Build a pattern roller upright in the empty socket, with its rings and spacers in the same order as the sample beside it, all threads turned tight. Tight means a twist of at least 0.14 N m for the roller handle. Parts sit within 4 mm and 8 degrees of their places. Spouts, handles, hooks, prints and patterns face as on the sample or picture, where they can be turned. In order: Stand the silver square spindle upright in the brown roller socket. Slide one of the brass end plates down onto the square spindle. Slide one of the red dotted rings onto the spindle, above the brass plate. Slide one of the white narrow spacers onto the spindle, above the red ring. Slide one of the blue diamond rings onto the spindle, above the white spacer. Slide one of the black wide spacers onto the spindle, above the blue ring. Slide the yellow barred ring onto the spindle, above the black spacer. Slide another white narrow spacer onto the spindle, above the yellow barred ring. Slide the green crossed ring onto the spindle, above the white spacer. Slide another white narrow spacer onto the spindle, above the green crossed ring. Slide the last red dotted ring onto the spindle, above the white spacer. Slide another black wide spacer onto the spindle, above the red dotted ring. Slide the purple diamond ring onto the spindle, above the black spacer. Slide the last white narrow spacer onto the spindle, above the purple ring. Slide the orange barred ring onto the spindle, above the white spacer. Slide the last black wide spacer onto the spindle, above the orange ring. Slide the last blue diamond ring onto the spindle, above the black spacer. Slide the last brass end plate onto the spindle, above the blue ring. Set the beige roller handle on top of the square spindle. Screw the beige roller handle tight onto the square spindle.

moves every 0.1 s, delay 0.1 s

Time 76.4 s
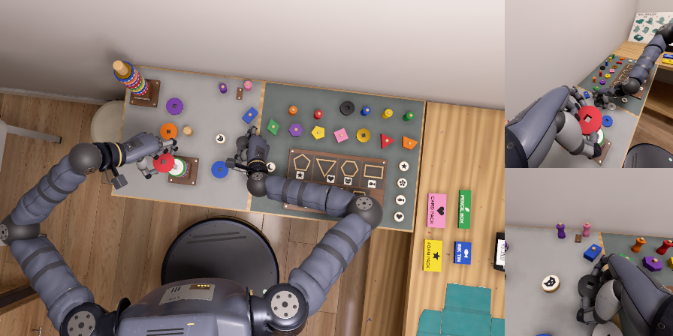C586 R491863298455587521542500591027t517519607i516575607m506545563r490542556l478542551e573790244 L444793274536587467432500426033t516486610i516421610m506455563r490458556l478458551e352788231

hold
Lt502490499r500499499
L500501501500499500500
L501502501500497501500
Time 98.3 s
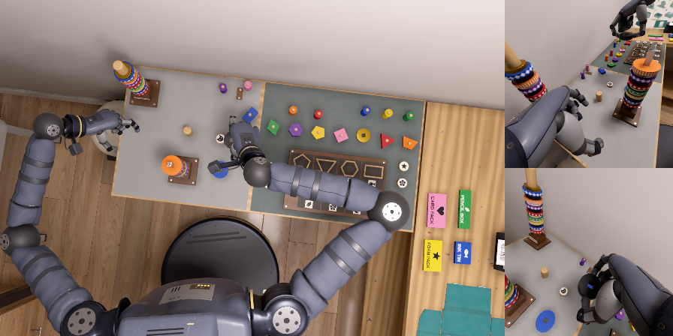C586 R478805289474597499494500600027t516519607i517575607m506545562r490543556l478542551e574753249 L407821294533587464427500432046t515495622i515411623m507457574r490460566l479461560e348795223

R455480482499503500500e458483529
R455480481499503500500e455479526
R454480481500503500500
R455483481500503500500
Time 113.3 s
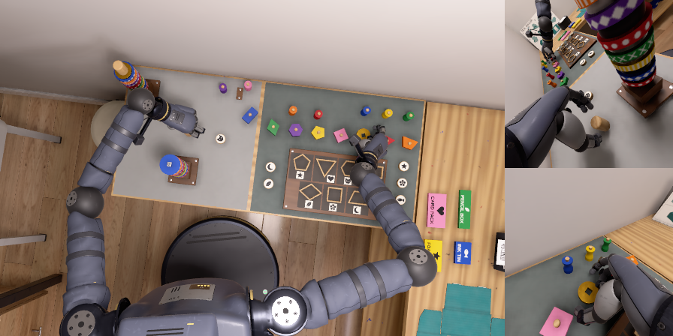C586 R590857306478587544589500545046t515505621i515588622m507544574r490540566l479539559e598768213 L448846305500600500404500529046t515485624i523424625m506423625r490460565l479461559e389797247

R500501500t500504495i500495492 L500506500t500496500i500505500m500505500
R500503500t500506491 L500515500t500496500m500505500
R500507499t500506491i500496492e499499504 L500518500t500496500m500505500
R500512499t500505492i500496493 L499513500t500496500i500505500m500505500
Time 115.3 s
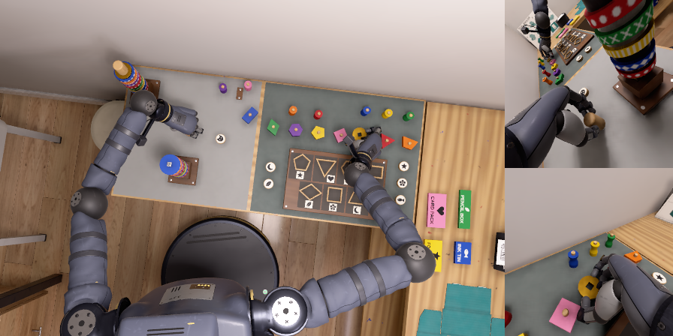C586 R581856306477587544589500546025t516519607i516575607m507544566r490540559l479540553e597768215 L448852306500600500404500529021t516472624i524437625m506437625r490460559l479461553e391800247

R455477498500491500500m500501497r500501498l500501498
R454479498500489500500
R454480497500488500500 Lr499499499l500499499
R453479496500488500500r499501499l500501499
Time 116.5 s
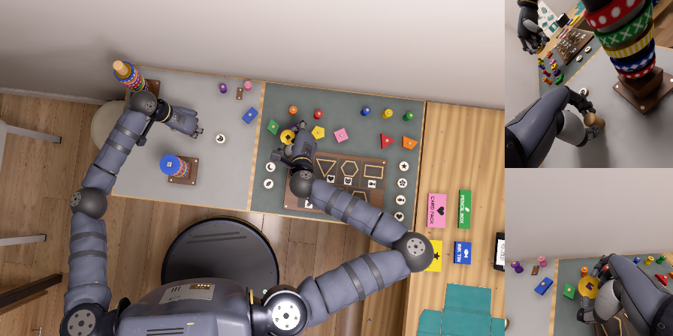C586 R520828298458587525551500586026t516519607i516575607m507545563r490542556l478542551e594764224 L448852306500600500404500529021t516472624i524437625m506437625r490458556l478458551e391800247

R455477491500487501500
R456477491500486500500e489491522
R456476490500486500500e486488522
R456476489500486500500e484490523
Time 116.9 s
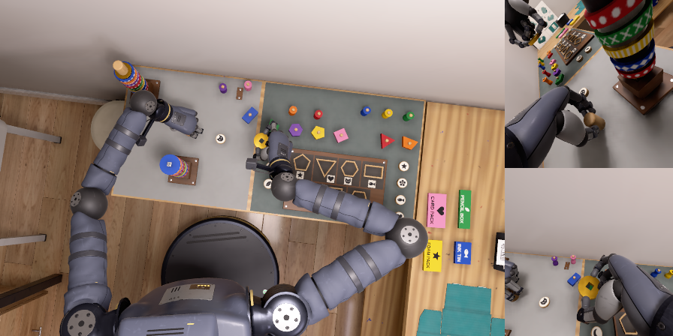C586 R498817292453587515530500595026t516519607i516575607m507545563r490542556l478542551e588760233 L448853306500600500404500529021t516472624i524437625m506437625r490458556l478458551e391800247

R456476489500487500500e483489524 Le498498501
R456476488500487501500e481486524
R456477488500486501500
R457477488500486500500
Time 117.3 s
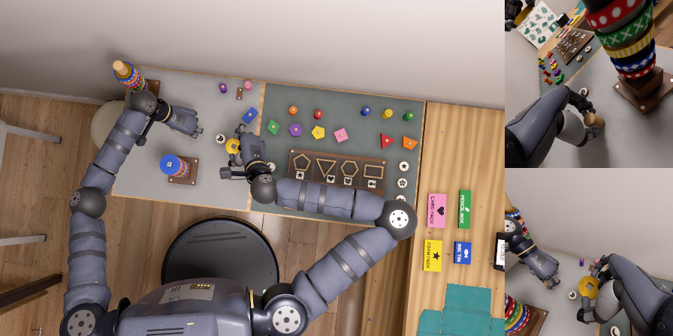C586 R481808287451587506512500599026t516519607i516575607m507545563r490542556l478542551e580755243 L448852306500600500404500529021t516472624i524437625m506437625r490458556l478458551e390799247

R457477487500486500500
R456478486500487500500e471483523 Lt500485496i498509497r500499500
R455479486500487500500e469481522
R455481486500487500500e469483520
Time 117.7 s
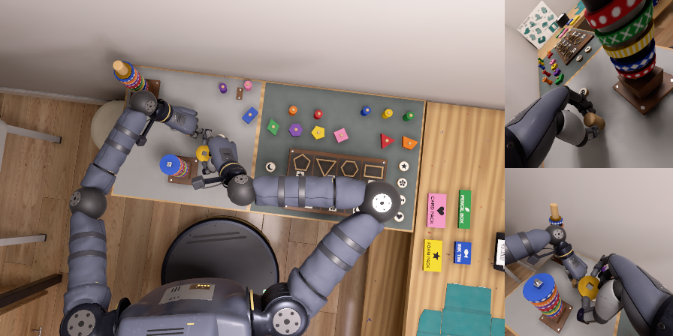C586 R461798280451587496492500600026t516519607i516575607m507545563r490542556l478542551e567748253 L448853306500600500404500529021t515472624i523437625m506437625r490457556l478458551e390799247

R455484485500489501500e465489520
R461490487500492501500e467491517
R471498491e472495513
R483501495e482499508
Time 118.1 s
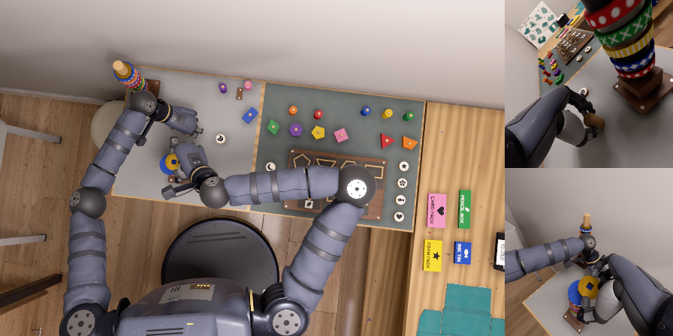C586 R444794274452587490479500598026t516519607i516575607m507545563r490542556l478542551e553744261 L448853306500600500404500529021t515473624i523437625m506437625r490457556l478458551e390799247

R493501497e492502504
hold
R501499500
hold
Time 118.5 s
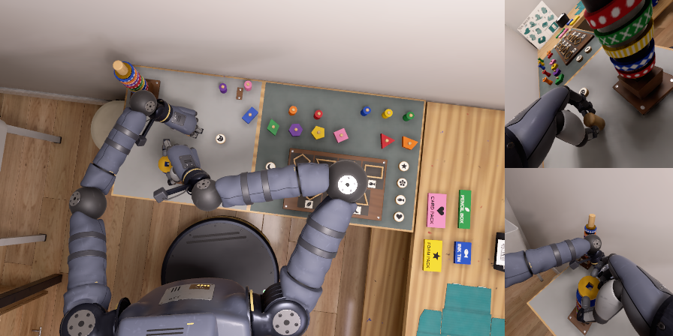C586 R443794274452587490480500598026t516519607i516575607m507545563r490542556l478542551e551744262 L448852306500600500404500529021t515472624i523437625m506437625r490457556l478458551e390799247

R500500501
R501503501
R502507501
R501511501
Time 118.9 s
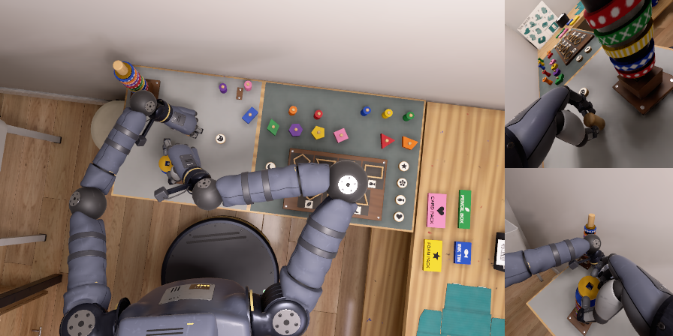C586 R443796274452587490480500598026t516519607i516575607m507545563r490542556l478542551e552745262 L448853306500600500404500529021t515473624i523437625m506437625r490457556l478458551e390799247

R500513500
R500513499
R500509499
hold
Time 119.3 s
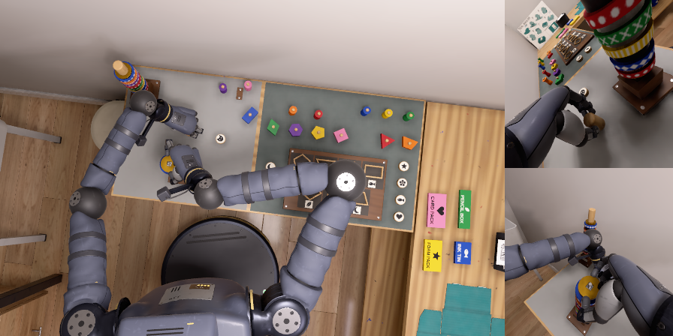C586 R443801274452587490480500598026t516519607i516575607m507545563r490542556l478542551e551749263 L448853306500600500404500529021t515472624i523437625m506437625r490457556l478458551e390799247

hold
hold
R500498500t500505499i500496499 L500491499500496500500t502485496m500507498
R502497501t500499500i500499500 L499481498500492500500
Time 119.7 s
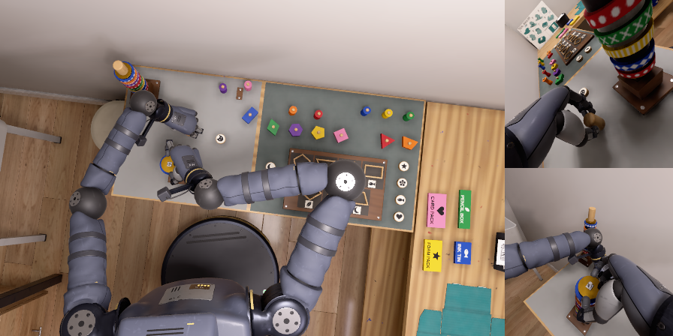C586 R443801274452587490480500598026t516519607i516575608m507545563r490542556l478542551e551749263 L448851305500600500404500527021t515472624i523437625m506437625r490457556l478458551e389799247

R509496502500497500500t499498500i500501500 L498469497500488500500
R518496503500493500500t499497501i500503500 L498460495500485500500
R530496505500490500500t499495504i499506503m500500501r500500501l500500501e536496479 L498455493500484500500
R540495507500488500500t500492511i499513515m500499505r500500503l500498504e543494471 L498454492500483500500
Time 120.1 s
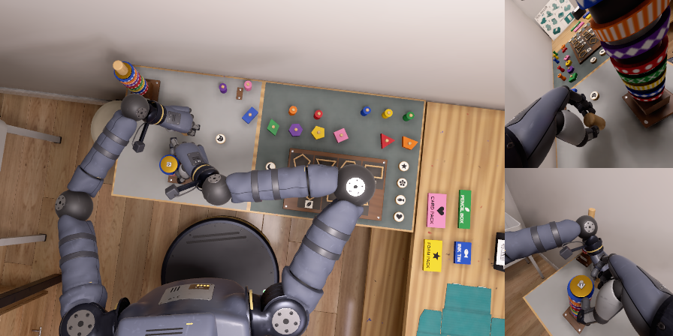C586 R450799276453587486471500596030t515516608i516577608m507545563r490542556l478542551e561748257 L447835303500600500400500506021t515473624i523437625m506437626r490457556l478458551e379797244

R545495509500486500500t500490513m500498507r500499503l500499503 L497454491500482500500
R546497510500486500500m500499507r500498507l501498505 L497455489500482499500
R545499512500486500500t498496504m500500506r500499505l500500503 L497455488500482499500
R545500513500486500500r500500504l500500503 L498456487499483500500e484482499
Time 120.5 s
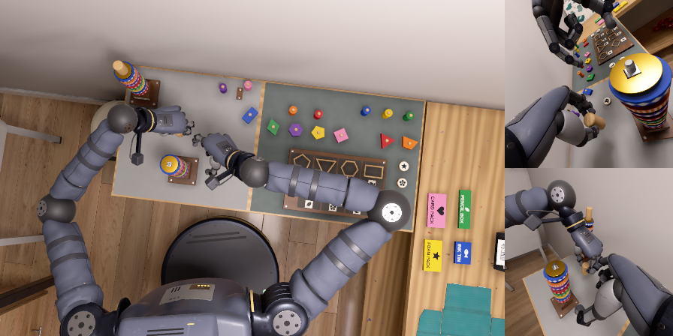C586 R471798280456587476452500588045t515506621i515589622m507543571r490540563l478540556e579749243 L446815299500600501402501479021t515473624i523437625m506437626r490457556l478458551e370792242

R545502513500486500500t500499500m500500503r500500502l500500502 L499458487499483500500
R545503513500485499500r500500502 L499459486499482500500
R543504513500486499500 L499461484499482500500
R539503513500488500500t499500500l501500501 L499463482500483500500
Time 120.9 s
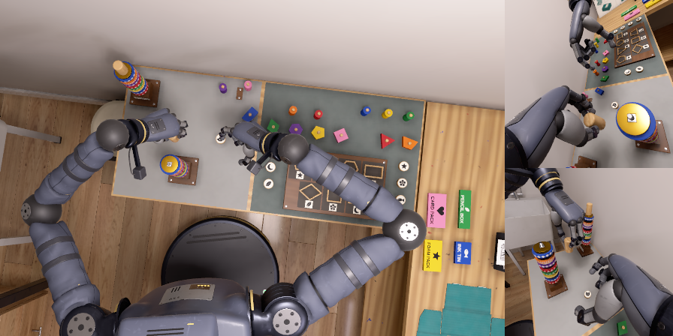C586 R491799287462587468435500576046t515505621i515589623m507543574r490540565l478540558e587755234 L445796292500600500411500454021t515473624i523437625m506437626r490457556l478458551e365784243

R531502510500492500500 L498466480500483500500
R522501506500496500500l501499501 L498470478499482500500
R511501502 L498477475499483500500
L498485474500484500500
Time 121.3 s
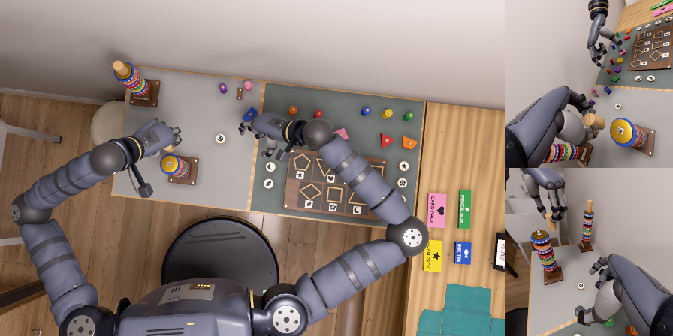C586 R501800290464587465430500571046t514505621i515589623m507543574r490540566l479539559e589758231 L445783281500600501428500430021t515473624i523437625m506437626r490457556l478458551e362777243

L498495477500487500500
L498503481499491500500
L499504489
hold
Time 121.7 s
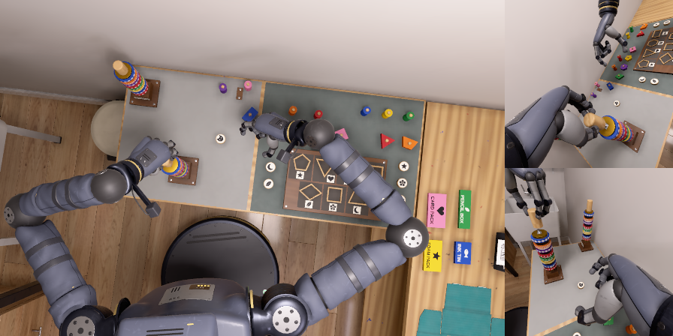C586 R501800290465587465430500571046t514505621i515589623m507543574r490540566l479539559e589758231 L444783274500600500437500422021t515473624i523437625m506437626r490457556l478458551e360776242

hold
hold
L500501500t501479493i499512496m500510496
L500504500t501477493i499513496
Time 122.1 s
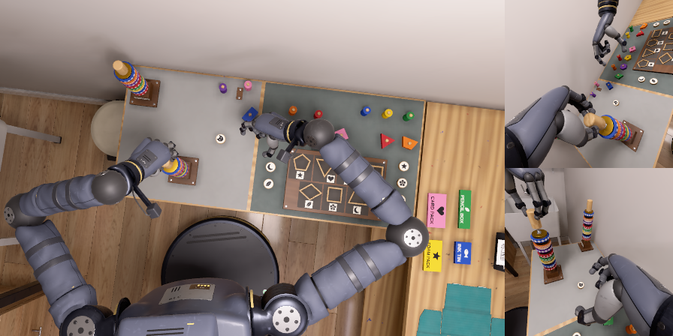C586 R501800290465587465430500571046t514505621i515589623m507543574r490540566l479539559e589758231 L444783275500600500437500423020t515472624i524437625m506437625r490457556l478458551e361776242

L500506500t501476492i498514495m500512495
L500506500t502476492
L500505500
L500505500
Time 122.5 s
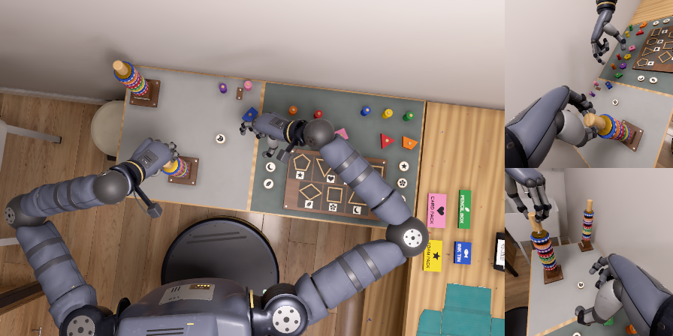C586 R501800290465587465430500571046t514505621i515589623m507543574r490540566l479539559e589758231 L444786275500600500437500423020t514472624i523438625m506437625r490457556l478458551e360777241

L500505500
L500504499
hold
hold
